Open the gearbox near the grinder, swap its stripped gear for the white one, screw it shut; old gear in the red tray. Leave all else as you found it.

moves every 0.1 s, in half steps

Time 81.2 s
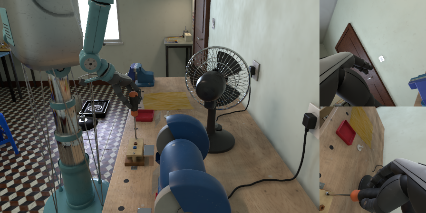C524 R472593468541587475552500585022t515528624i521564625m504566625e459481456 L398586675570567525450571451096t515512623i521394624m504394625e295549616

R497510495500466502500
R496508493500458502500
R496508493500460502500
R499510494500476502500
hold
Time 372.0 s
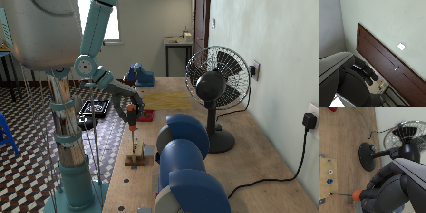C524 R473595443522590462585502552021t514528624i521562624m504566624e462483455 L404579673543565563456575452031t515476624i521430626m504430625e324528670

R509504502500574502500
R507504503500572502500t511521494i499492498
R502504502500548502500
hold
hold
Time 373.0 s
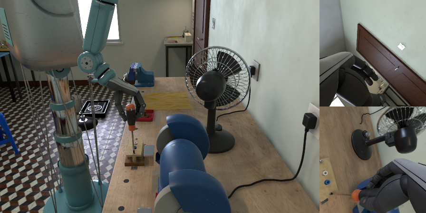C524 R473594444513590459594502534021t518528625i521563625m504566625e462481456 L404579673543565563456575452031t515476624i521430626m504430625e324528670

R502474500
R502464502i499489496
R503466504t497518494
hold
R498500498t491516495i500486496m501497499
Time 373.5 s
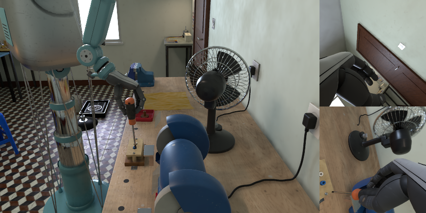C524 R473589444513590458594502534020t521530624i521565625m504566625e464477459 L403579673543565563456575452031t515476624i521430626m504430625e324528670

hold
hold
Rt500517494i499489496m500493497
hold
hold
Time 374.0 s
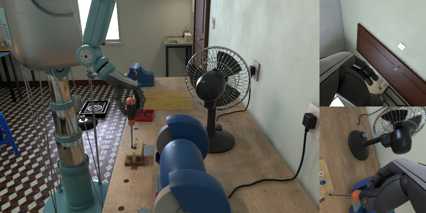C524 R473589444513590458594502534021t516529624i521564625m504567625e464477459 L404579673543565563456575452031t515476624i521430626m504430625e324528670

R500500500t502518494m500493498
hold
hold
R498480502
R501464504t502518494
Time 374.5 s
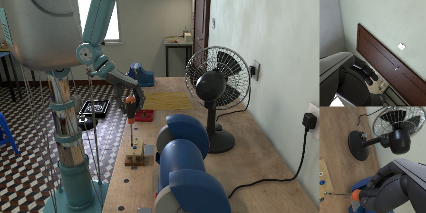C524 R473586444513590458594502534021t517529624i521564625m504567625e465475459 L404579673543565563456575452031t515476624i521430626m504430625e324528670

R514468518502506500500e513470524
R526484536506512501500e510476520
R539498559511520502500e510480518
R547506578517526503500
R543514589522526508500
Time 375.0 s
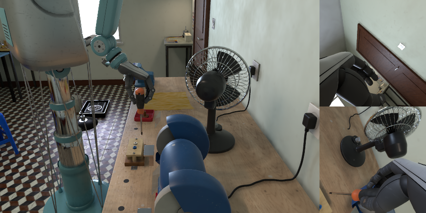C524 R482585458505594466598501518021t518529624i521564625m504566625e467469464 L404579673542565563456575452031t515476624i521430626m504430625e324528670

R537520592525524513500
R533526591528520515500e504510501
R530530590529516514500e503522495
R526534589532514516500t502517495e497534486
R526536587535512513500e494546481
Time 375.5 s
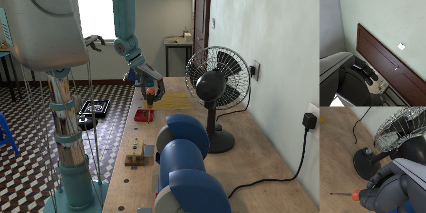C524 R489592481489599490599512504021t519529624i521564625m504566625e467473463 L404579673543565563456575452031t515476624i521430626m504430625e324529670

R525538583537510511500
R526540578537508509500
R527540574536508505500
R528536568535510503500
R528534560536512499500
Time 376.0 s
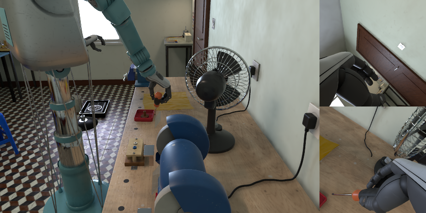C524 R497603505482595527598519499020t520529624i521564625m504566625e457496452 L404579673543565563456575452031t515476624i521430626m504430625e324528670

R528532558538512496500
R525530554536514495500
R526528548533516493500
R524526536531518492500
R523522524531520490500
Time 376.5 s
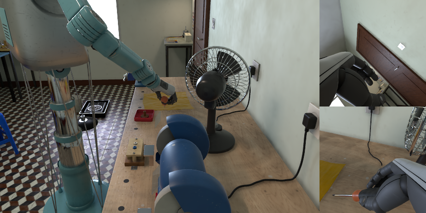C524 R503610517492583555598515492020t520529624i521564625m504566625e444522452 L404579673542565563456575452031t515476624i521430626m504430625e324528670

R522518516528522486500
R518516511525524485500
R515514505523526485500
R512512500522528485500
R509510496520530486500
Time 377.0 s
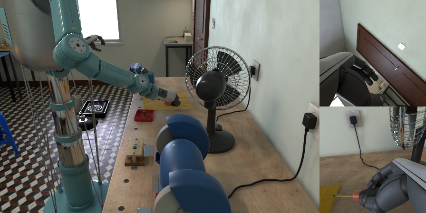C524 R510614520519566572595506470020t520529624i521564625m504566625e426542461 L404579673542565563456575452031t515476624i521430626m504430625e324528670

R507510493517530484500
R502508491515532485500
R498508490513532485500
R498514492510528488500
R495526495507520493500
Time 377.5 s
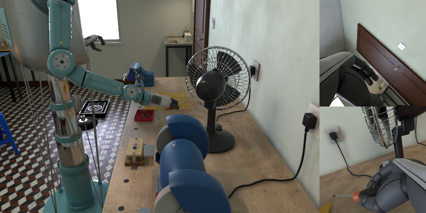C524 R511617518546554571584500446020t520529624i521564625m504566625e408557481 L404579673543565563456575452031t515476624i521430626m504430625e324528670

R496534499504510497500
R498538500
R500524500
hold
hold
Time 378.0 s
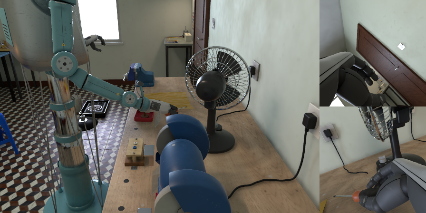C524 R511623518548553570582500443020t520529624i521564625m504566625e408560488 L404579673543565563456575452031t515476624i521430626m504430625e324528670

hold
hold
R502500500
R504500497
hold
hold
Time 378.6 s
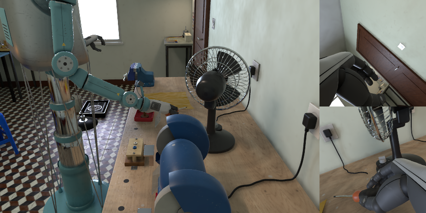C524 R511623517548553570582500443020t520529624i521564625m504566625e409560488 L404579673543565563456575452031t515476624i521430626m504430625e324528670

Rt499517494
hold
R500502500
R500514500
R500530500500498500500
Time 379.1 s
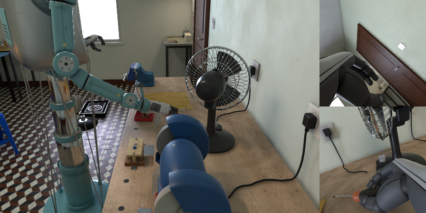C524 R511625517548553570583500444020t519530624i521564625m504566625e410560488 L404579673543565563456575452031t515476624i521430626m504430625e324528670

R500538500500496500500
R500538500500496500500
R500534500
R498530500500498500500
R498526500
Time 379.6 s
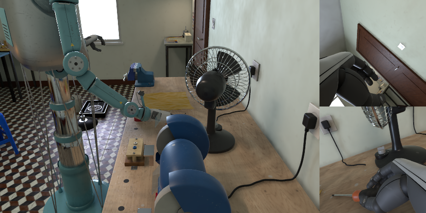C524 R511634517546553571584500446020t519529624i521564625m504566625e417561492 L404579673543565563456575452031t515476624i521430626m504430625e324528670

R500522500
R500512500
hold
hold
Rt500509498i500494499m500497499
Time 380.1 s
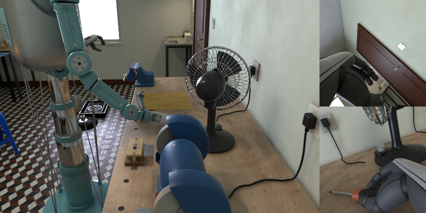C524 R511637518546553571584500446020t519529624i521564625m504566625e420561494 L404579673543565563456575452031t515476624i521430626m504430625e324528670

Rt499500500i500499500m500499500
Rt500499500i500501500m500501500
Rt500499500i500502500m500502500
Rt500499500i500503500m500503500
R502500500t500498500i500503500m500503500
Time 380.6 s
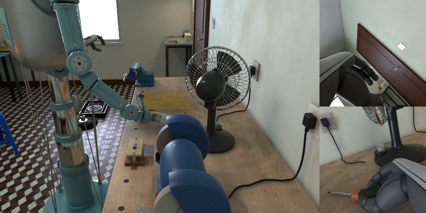C524 R511637517546553571584500446026t519526624i522567625m504568625e420561494 L404579673543565563456575452031t515476624i521430626m504430625e324528670

Rt498492500i500508500m500507500
Rt497492500m500508500
Rt497494500m500505500
hold
hold
Rt499500500
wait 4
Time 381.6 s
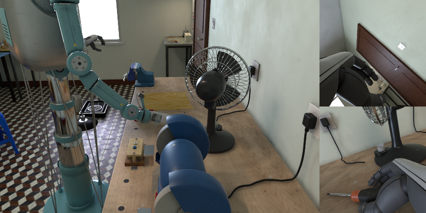C524 R511637517546553571584500446041t515519624i522574625m504575625e420561494 L404579673543565563456575452031t515476624i521430626m504430625e324528670

R498498498496500503500
R497496496491502506500
R494494493482502512500
R494494491475502515500
R496492493471502518500
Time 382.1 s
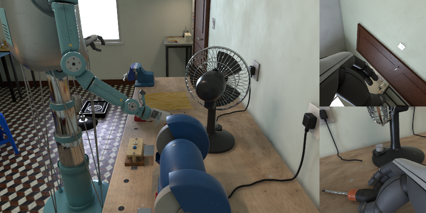C524 R510636516542565563583500445041t515519624i522574625m504575625e415561492 L404579673543565563456575452031t515476624i521430626m504430625e324528670

R499490496469502520500
R500490502469500520500e496498491
R503492504469500520500e507498493
R505494503469500520500e514500499
R503496505469500520500
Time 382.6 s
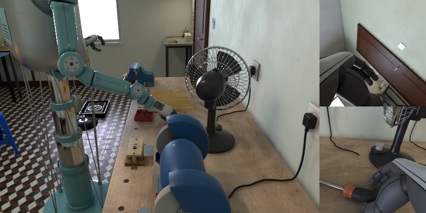C524 R510635515529585544583500444041t515519624i522574625m504575625e414561490 L404579673543565563456575452031t515476624i521430626m504430625e324528670

R504498507469500520500
R504500507469500520500
R505498505469500520500
R503498505469500520500e537500521
R503500505469500520500
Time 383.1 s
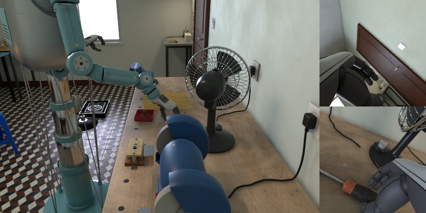C524 R510635516510598515583500444041t515519624i522574625m504575625e421561496 L404579673543565563456575452031t515476624i521430626m504430625e324528670

R505500505469500520500
R503502505469500520500
R503502505469500520500
R503500505469500520500
R504500507469500520500
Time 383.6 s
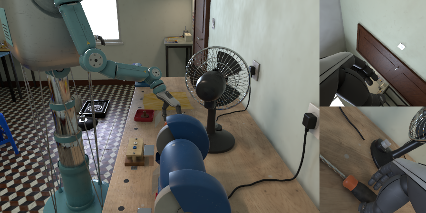C524 R510635516493599489583500444041t515519624i522574625m504575625e432560505 L404579673542565563456575452031t515476624i521430626m504430625e324528670

R503502505475500517500
R503502504482500512500
R502500502487500509500
R500500502
hold
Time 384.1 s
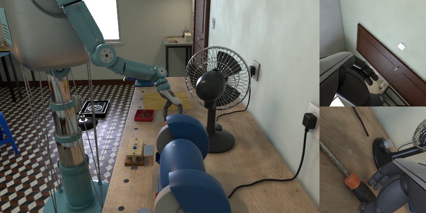C524 R510635516481594471583500444041t515519624i522574625m504575625e440558513 L404579673543565563456575452031t515476624i521430626m504430625e324528670

hold
hold
R502502500500496500500t500501500
R502506500500492500500t500506499i499497500m501498500
R502510500t500502500i500498500
R500510500500496500500t500504500i500498500
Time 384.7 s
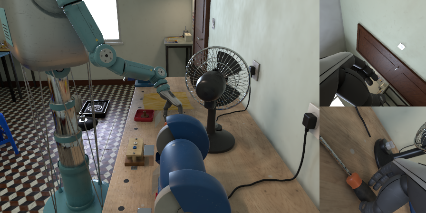C524 R511636516482594471585500447036t516522624i521572625m504574625e440558513 L404579673543565563456575452031t515476624i521430626m504430625e324528670

R500506500t500510498i500494499m500496499
Rt500501500i500499500m500499500
Rt500498500i500501500m500499500
Rt500494501i500503501
hold
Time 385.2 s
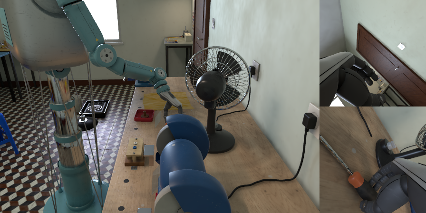C524 R511637516482594470585500448033t515524624i521571625m504572625e440558513 L404579673543565563456575452031t515476624i521430626m504430625e324528670

Rt500501500i500498500m500498500
Rt500505500i500494500m500496500
Rm500496500
Rt500504500i500495500m500496500
Rt500499500i500499500m500501500
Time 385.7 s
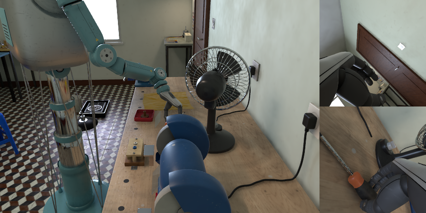C524 R511637516482594470585500448028t515525624i521568626m504569625e440558513 L404579673543565563456575452031t515476624i521430626m504430625e324528670

Rt500506499i500495499m500499500
Rt501514496i499491497m500497498
Rt502520494i499487496m500494498
R500498500
R500486500m500494499
R500474500t501518495i500487496
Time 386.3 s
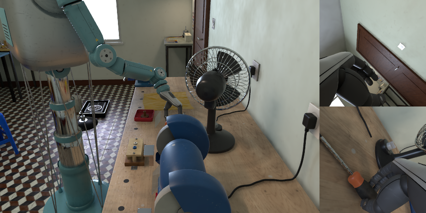C524 R511636516482594471585500448025t516527624i521566625m504568625e439558512 L404579673543565563456575452031t515476624i521430626m504430625e324528670

R500462500
R500456500
R502456500
R500462500
R500476500
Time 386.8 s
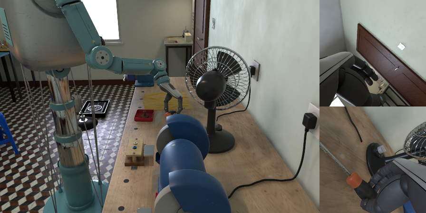C524 R511625516482594470585500448025t515527624i522566625m504568625e436559509 L404579673543565563456575452031t515476624i521430626m504430625e324528670

hold
hold
hold
hold
R498478498502496500500
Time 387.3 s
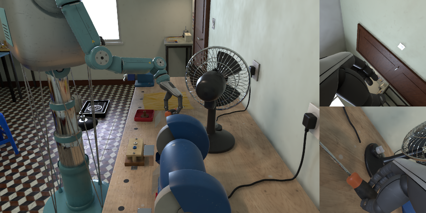C524 R511625516482594470585500448025t515527624i522566625m504568625e436559508 L404579673543565563456575452031t515476624i521430626m504430625e324528670

R494456493504492501500
R486440480507482503500
R475430468509474504500e463500420
R467422456509470506500e460492406
R465418448511468506500e462482406
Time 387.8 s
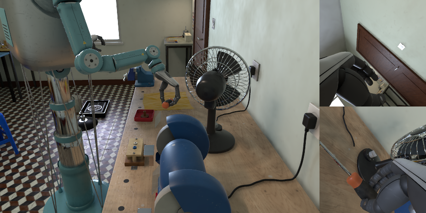C524 R506608510484595473593505465025t515527624i522566625m504568625e428559492 L404579673543565563456575452031t515476624i521430626m504430625e324529670

R468416445511468506500e465474407
R474416442512470508500e474466411
R484416440514470507500
R496412440516468507500
R507410443516468507500
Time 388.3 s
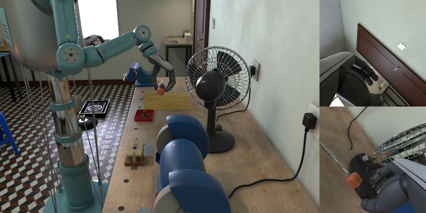C524 R500586495486597480599513495025t515527624i522566625m504568625e421550469 L404579673543565563456575452031t515476624i521430626m504430625e324528670

R518410447516468507500
R527412452516468507500
R534412456518470507500
R535414462517472505500
R534420467515474503500
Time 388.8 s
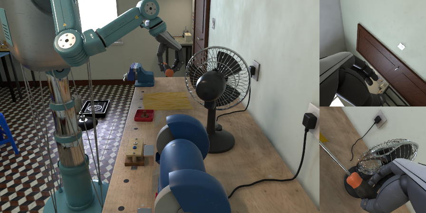C524 R507562482485598491595517526025t515527624i522566625m504568625e429538458 L404579673543565563456575452031t515476624i521430626m504430625e324528670

R528438476513482503500
R521456483509488502500
R511476492504494501500
hold
hold
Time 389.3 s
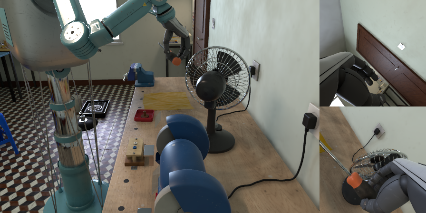C524 R512552478484599496592516537025t515527624i522566625m504568625e436533456 L404579673543565563456575452031t515476624i521430626m504430625e324528670

hold
hold
hold
R500502500
hold
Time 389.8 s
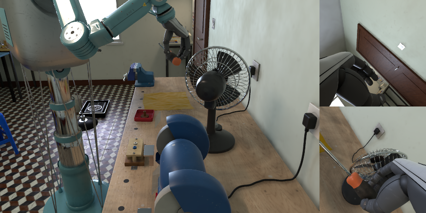C524 R512552478484599496592516537025t515527624i522566625m504568625e436533456 L404579673543565563456575452031t515476624i521430626m504430625e324528670

hold
hold
B499498500
B496492501
B493483503
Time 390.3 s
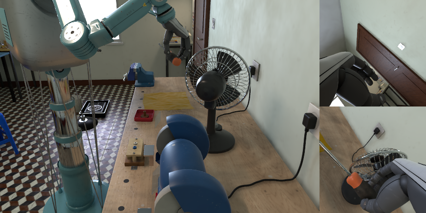C524 R512552478484599495592516537025t515527624i522566625m504568625e436533454 L404579672542565563456575451031t515476624i521430626m504430625e324528669

B489473505
B486465506
B483458508
B480452509
B478447509
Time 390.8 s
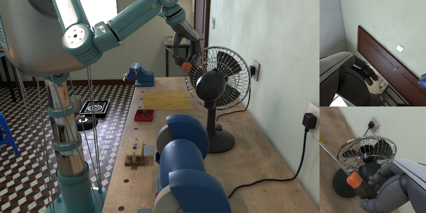C524 R519552460484599495591516539025t515527624i522566625m504568625e445533435 L406579651541565564457575450031t515476624i521430626m504430625e327528646

R500500498 B476443510
B475441511
B475439511
B475439511
B476440511
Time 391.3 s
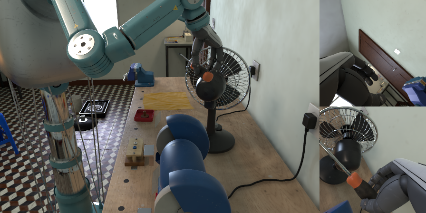C524 R532552431485599495589516543025t515527624i522566625m504568625e458533403 L411579617538565565459575449031t515476624i521430626m504430625e332528609

B477443510
B478447509
B480452509
B482458508
B485466506
